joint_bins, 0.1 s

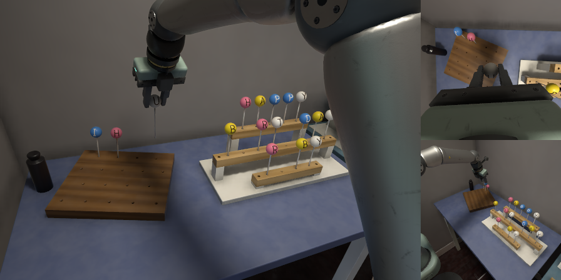R joints -14 27 -2 79 1 49 5, 678 144 260, 40 8 -91, 12 -99 -4, 32. Torso joints 532. Base. Camera 45 266 543, 78 -35 -52, -37 -93 6

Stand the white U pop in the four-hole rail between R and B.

134 120 127 137 130 127 121 70 128 128 128 128
